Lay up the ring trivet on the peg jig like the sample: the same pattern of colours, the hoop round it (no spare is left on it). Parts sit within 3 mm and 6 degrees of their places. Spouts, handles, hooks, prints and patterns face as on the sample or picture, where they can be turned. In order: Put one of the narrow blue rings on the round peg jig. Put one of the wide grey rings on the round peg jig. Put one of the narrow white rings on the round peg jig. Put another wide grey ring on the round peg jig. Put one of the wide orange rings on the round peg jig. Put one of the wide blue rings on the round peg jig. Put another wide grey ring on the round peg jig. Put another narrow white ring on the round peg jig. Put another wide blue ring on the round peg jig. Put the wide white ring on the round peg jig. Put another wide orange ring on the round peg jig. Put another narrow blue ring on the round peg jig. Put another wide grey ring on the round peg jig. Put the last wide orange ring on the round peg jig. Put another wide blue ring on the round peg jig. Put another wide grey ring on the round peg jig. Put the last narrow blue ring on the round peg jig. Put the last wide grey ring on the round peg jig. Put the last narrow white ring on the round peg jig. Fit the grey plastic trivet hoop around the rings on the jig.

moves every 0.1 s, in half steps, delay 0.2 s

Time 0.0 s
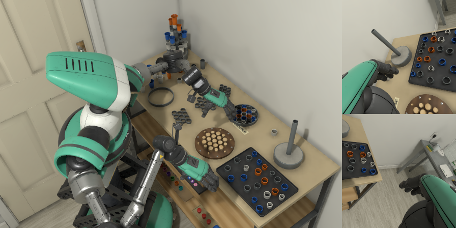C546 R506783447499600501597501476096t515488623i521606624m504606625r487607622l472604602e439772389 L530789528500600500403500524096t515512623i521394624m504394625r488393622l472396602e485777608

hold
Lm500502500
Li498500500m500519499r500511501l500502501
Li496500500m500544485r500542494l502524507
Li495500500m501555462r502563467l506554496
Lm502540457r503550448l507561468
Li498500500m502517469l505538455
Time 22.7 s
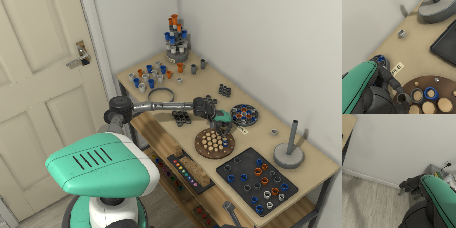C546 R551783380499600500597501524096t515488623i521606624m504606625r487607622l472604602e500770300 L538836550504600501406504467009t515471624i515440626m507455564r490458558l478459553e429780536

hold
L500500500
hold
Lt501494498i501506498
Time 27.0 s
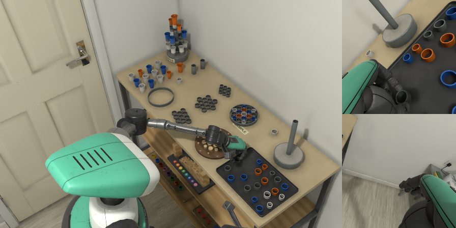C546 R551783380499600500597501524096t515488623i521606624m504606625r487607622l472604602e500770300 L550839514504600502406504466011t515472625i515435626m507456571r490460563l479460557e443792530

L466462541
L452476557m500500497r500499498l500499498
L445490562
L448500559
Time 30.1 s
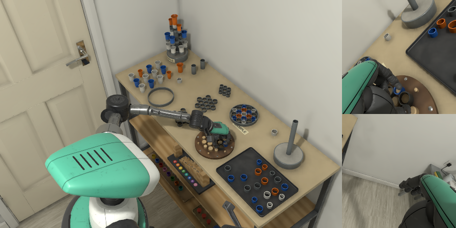C546 R551783380499600500597501524096t515488623i521606624m504606625r487607622l472604602e500771300 L534836532503600501406503467025t515480624i515426625m507455567r490459559l478460554e426778536

L548480452500514500500r500501505l501501503
L568488435498518499500r500500502e568544484
L580496423500520500500r500500502l501500502
L584496421501520498500m500500501
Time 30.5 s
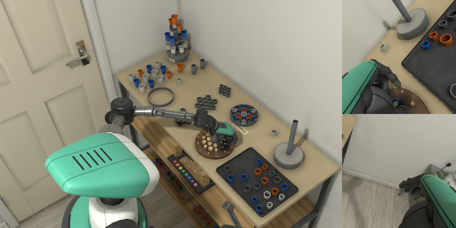C546 R551783380499600500597501524096t515488623i521606624m504606625r487607622l472604602e500770300 L543832523503600500403503476026t515482624i515424625m506456573r490460565l479461558e434784534

L584500419501518498500l500500501
L584500421501518498500
L574508427501520498500
L563514440501518498500
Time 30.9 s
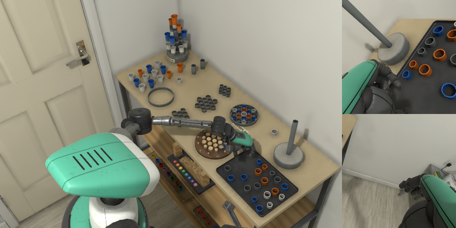C546 R551783380499600500597501524096t515488623i521606624m504606625r487607622l472604602e500770301 L560832507503600500401503489026t515482624i515424625m506456574r490460566l479461559e453793527

L540522460501514498500
L521522479499510497500
L505518494498506499500
hold
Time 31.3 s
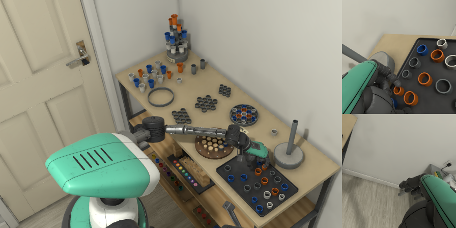C546 R551783379499600500597501524096t515488623i521606624m504606625r487607622l472604602e500770301 L570836498503600500400503500026t515482624i515424625m506456574r490460566l478461559e463796520

hold
hold
L500512500t500498500i500502500
L501522503t500496500i500504500
L499524502i500504500
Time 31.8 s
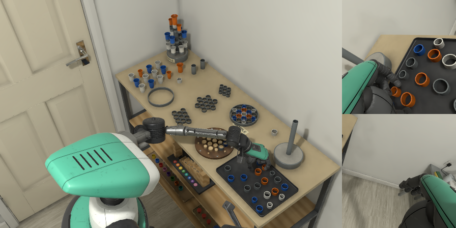C546 R551783379499600500597501524096t515488623i521606624m504606625r487607622l472604602e500770300 L570837498504600499400504501026t515482624i515425625m506456574r490460566l478461559e462796520

L500516500t500496500i500504500
L500508500i500504500
L500502500t500497500i500504500
Lt500497500i500504500
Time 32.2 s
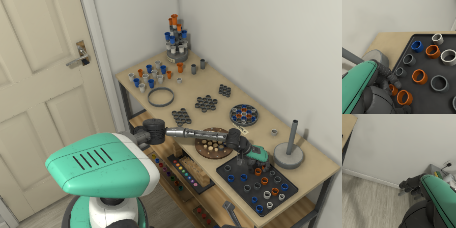C546 R551783380499600500597501524096t515488623i521606624m504606625r487607622l472604602e500770300 L570842498503600499400503501020t515477624i516429625m506456574r490460566l478461559e462798519

Lt500497500i500504500
Lt500497500i500505500
L500498500t500497500i500505500
L500488500t500501500i500501500
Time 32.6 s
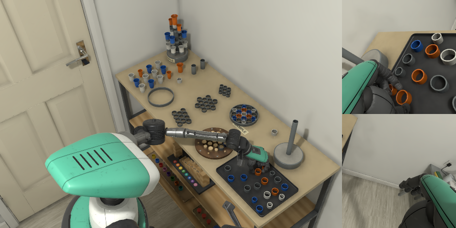C546 R551783380499600500597501524096t515488623i521606624m504606625r487607622l472604602e500770300 L570842498504600499400504501014t515474624i516433625m506456574r490460566l478461559e462798519

L499474502t500496499i500504498m500500499r500500499
L496460503500496500500t500493499i500506498m500500497r500500497l501499498
L491454509500492500500
L472454531500488500500t501493499m500500497r500500497l501499497e476476526
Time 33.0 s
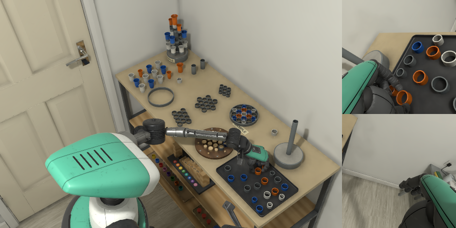C546 R551783380499600500597501524096t515488623i521606624m504606625r487607622l472604602e500770300 L570838498503600499400504501013t515474624i516436625m506456574r490460566l478461559e462796520

L450464556500486500500i501507499m500500497r500500497
L435480573500484500500t501493498m500500497l500500498
L430494579500484500500m500500497r500500497l500500498
L428500583499484502500
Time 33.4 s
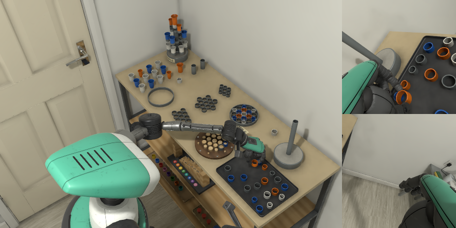C546 R551783379499600500597501524096t515488623i521606624m504606625r487607622l472604602e500770300 L563830506504600500400504492012t515473624i515436625m506456570r490460562l479460556e453792527

L426502582499484502500m500500497r500499497l500499498
L426502582499484502500
L427502580502484501500
L434504575500484500500
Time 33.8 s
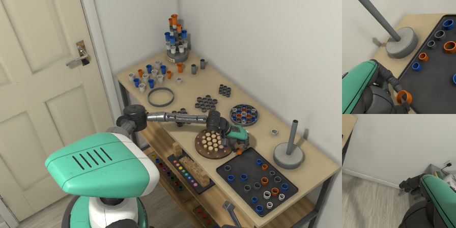C546 R551783380499600500597501524096t515488623i521606624m504606625r487607622l472604602e500770300 L548830523504600500402504480012t515473624i515436626m506456566r490459559l478460553e437785534

L445506562499486502500t500493499i501507498m500500499r500499499l500499499
L460510545499488502500
L476512526502490501500
L489510513
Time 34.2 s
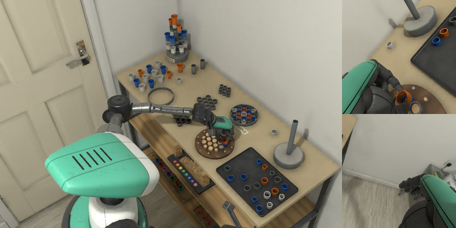C546 R551783380499600500597501524096t515488623i521606624m504606625r487607622l472604602e500770300 L535831537504600501405504470012t515473624i515436626m506456565r490458558l478459552e425776536

L496504503500498500500
hold
hold
L502508501
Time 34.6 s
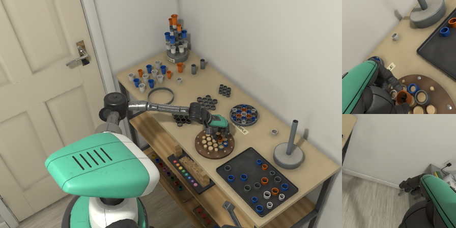C546 R551783380499600500597501524096t515488623i521606624m504606625r487607622l472604602e500770300 L533832539504600501406504467012t515473624i516436625m506456565r490458557l478458552e424775537

L502516501499500502500
L500518500
L500514500
L500510500
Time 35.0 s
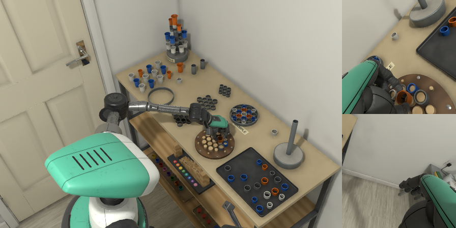C546 R551783380499600500597501524096t515488623i521606624m504606625r487607622l472604602e500770300 L533834539503600501406503467012t515473624i516436625m506456565r490458557l478458552e425776536

L498506499
hold
L500500500
hold
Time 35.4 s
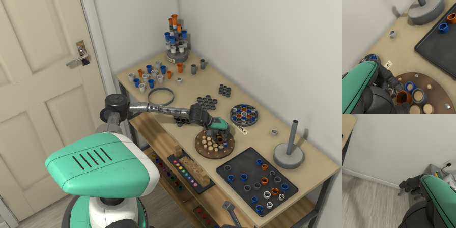C546 R551783380499600500597501524096t515488623i521606624m504606625r487607622l472604602e500770300 L533836539503600501406503467012t515473624i516436625m506456565r490458557l478458552e425777536

L500500500
Lt501494499i500505499
L500502500t500498500i500502500
L500502500t500501500i500499500
Li500499500
Lt500502500i500498500
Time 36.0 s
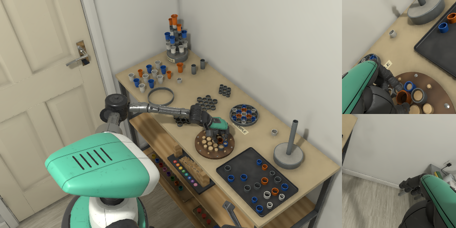C546 R551783380499600500597501524096t515488623i521606624m504606625r487607622l472604602e500770300 L533837539503600501406503467013t515474625i515435626m506456565r490458557l478458552e425777536

Lt500502500i500497500
Lt500505500i500493500m500500502r500500501l500501501
L500496500t500506500i500489500m500499504r500502503l500502504
L501488498i500489500m500500506r500501506l500501503
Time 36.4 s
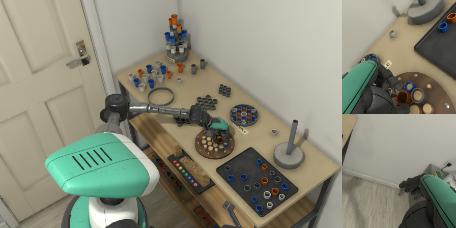C546 R551783379499600500597501524096t515488623i521606624m504606625r487607622l472604602e500770300 L533837539503600501406503467017t515476625i515433626m506456565r490458557l478458552e425777536

L505478489i500496500m500500506r500501505l501501504
L511474474i500501500m500501505r500500504l501501504
L521478448
L531486428r500500502e534526494
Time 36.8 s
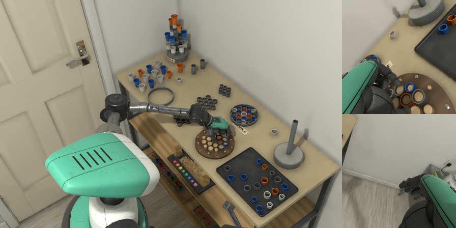C546 R551783380499600500597501524096t515488623i521606624m504606625r487607622l472604602e500770300 L534834538503600501406503467027t514481625i515423626m506456572r490460563l478460556e426777536

L538494414m500500501l500500501
L541498409
L540500406
L539498408501500498500
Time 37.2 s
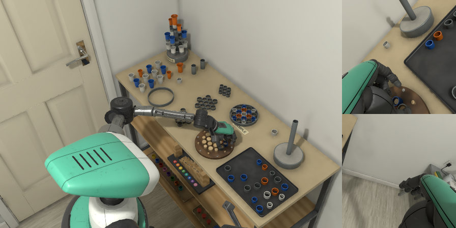C546 R551783380499600500597501524096t515488623i521606624m504606625r487607622l472604602e500770300 L540832523503600501406503467026t514482625i515425626m506457574r490460565l479461559e435784534

L539500408
L538504409
L535510419
L528518434
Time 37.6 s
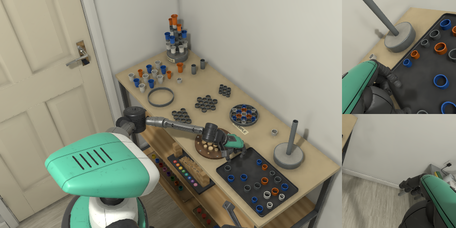C546 R551783380499600500597501524096t515488623i521606624m504606625r487607622l472604602e500770300 L549832504503600501406503467026t514482625i515425626m506457574r490460566l478461559e447794528

L518522455
L507522477
L502514492
hold
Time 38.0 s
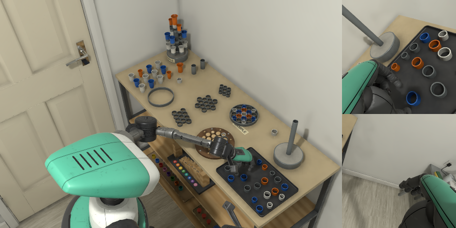C546 R551783379499600500597501524096t515488623i521606624m504606625r487607622l472604602e500770300 L554836492503600501406503466026t514482625i515425626m506457574r490460566l478461559e454798523

hold
L499500502
hold
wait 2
L501500503
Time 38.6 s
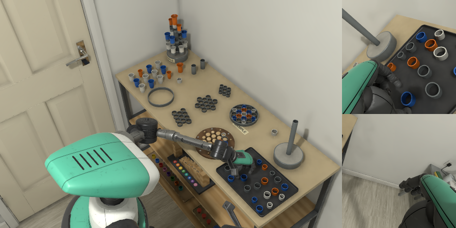C546 R551783380499600500597501524096t515488623i521606624m504606625r487607622l472604602e500770300 L554837491503600501406503467026t514482625i515425626m506457574r490460566l478461559e454799523

hold
hold
hold
L501510498t501494500i500506500
L501522498
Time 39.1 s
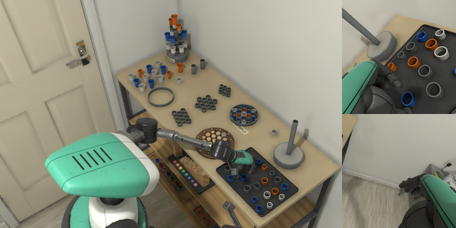C546 R551783380499600500597501524096t515488623i521606624m504606625r487607622l472604602e500770300 L554837492503600501406503467026t514482625i515425626m506457574r490460566l478461559e454799523

L499524497t500494500i499506500e500502500
L499516497t500495500i500506500
L500506500t500495500i500506500
Lt500495500i500507500
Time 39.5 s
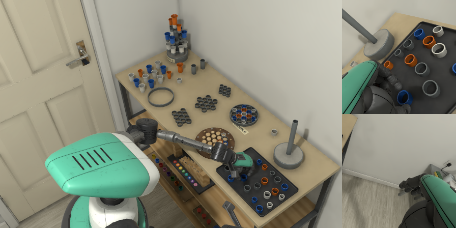C546 R551783380499600500597501524096t515488623i521606624m504606625r487607622l472604602e500770300 L554841491503600501406503467016t515475625i515432626m506457574r490460566l478461559e454799523

Lt500499499i500502499
Lt500495498i501506498m500500499
Lt500492498i501508498m500500497r500500497l501500497
L500498500
